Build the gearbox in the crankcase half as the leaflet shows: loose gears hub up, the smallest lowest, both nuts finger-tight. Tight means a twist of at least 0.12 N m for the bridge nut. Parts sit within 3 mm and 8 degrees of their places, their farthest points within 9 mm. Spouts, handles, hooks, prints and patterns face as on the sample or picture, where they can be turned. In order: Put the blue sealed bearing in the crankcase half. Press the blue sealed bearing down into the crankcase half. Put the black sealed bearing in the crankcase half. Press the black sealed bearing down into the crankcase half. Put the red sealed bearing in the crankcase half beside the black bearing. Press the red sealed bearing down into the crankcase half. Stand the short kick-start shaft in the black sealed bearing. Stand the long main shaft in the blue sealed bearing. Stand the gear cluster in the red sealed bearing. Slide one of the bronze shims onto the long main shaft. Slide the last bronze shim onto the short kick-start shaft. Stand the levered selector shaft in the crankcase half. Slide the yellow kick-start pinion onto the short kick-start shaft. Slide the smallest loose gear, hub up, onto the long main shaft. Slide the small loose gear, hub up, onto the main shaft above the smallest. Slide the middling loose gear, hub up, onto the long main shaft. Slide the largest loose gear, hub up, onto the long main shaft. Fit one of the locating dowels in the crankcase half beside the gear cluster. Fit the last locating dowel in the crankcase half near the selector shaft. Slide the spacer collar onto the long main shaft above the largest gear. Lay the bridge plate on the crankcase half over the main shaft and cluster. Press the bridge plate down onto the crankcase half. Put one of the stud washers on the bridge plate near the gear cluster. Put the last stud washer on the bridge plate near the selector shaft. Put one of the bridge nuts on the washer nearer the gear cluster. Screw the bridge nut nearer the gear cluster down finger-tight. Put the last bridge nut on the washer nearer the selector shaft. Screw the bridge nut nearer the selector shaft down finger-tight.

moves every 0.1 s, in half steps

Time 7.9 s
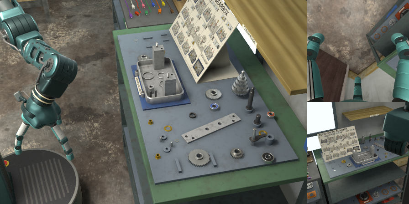C542 R428710448500600500593500537148t500416653i573542653m427542653e406658508

hold
R513504508500498500500t500506500i495497500m505497500
R532510521497492500500t500512500i490494500m510494500
R553516536496488498500t500511500i490494500m510494500
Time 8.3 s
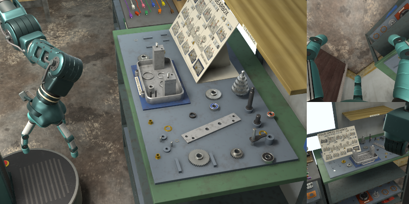C542 R433711451500600499591500541134t500424653i565538653m435538653e408660509

R568524550496484498500t500509500i491495500m509495500
R580528563496480498500t500506500i491495500m509495500
R585530574495478496500t500505500i491495500m509495500
R587530583495476496500t500505500i491495500m509495500
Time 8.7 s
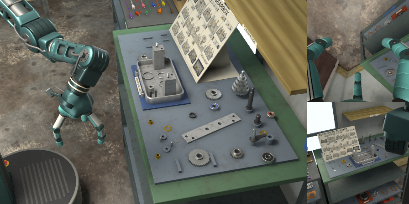C542 R451717465503600495584500554113t500433653i555532653m445532653e415668520

R582530589495476496500t500507500i491495500m509495500
R576530595495476496500t500508500i491495500m509495500
R571530599495476494500t500508500i490494500m510494500
R565530604495476494500t500508500i490494500m510494500
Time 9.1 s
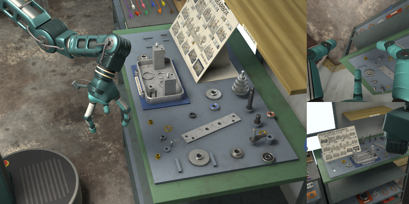C542 R466723483507600493574500567093t500441653i546526653m454526653e420679535

R558528608496474495500t500508500i490494500m510494500
R552528613496474495500t500508500i490494500m510494500
R545526613495476494500t500508500i491495500m509495500
R536526617497476492500t500511500i495497500m505497500
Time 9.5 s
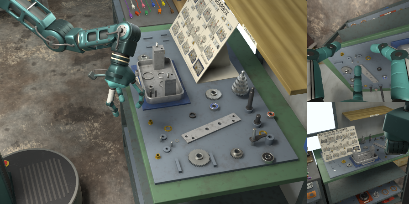C542 R479730511513599491558500582066t500452653i533519653m467519653e421689550

R528526621498474494500t500512500i496498500m504498500
R519524619498474494500t500505499i498499499m502499499
R515522623498472494500t500509497i486492495m514492495
R505520623498472494500t500503500i499500500m501500500
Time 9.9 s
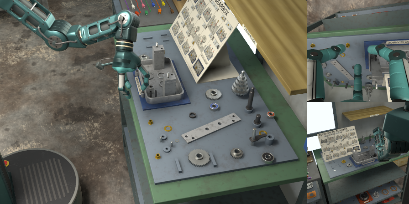C542 R483735535519598492542500591054t500461652i529517652m471517652e417698566

R496520624499474491500t500507499i493496498m507496498
R486518624499474491500t500514497i487493495m513493495
R477516622500472493500t500500501i504503501m496503501
R469516618500470493500
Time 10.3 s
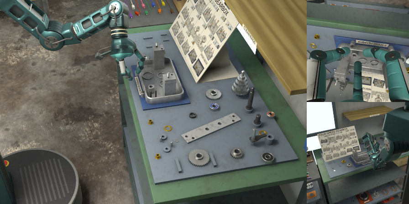C542 R480739562526596495523499597030t500472650i519511649m481511649e408707579

R461514617501470492500
R452512614501470492500
R442510611503470493500
R433508605503470493500
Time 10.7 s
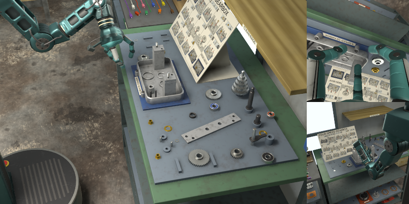C542 R468741591533594503497498600053t500465653i530517652m470517652e394714587

R425506598501468492500
R418502591504468492500
R412500583504468492500
R416498568505470494500
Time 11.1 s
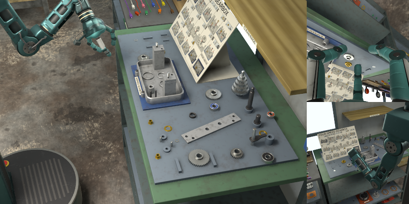C542 R450742611538592513473498596053t500465653i530517652m470517652e377720588

R425496554505474494500
R439498539505478496500
R454500526503484498500
R473502514502490499500
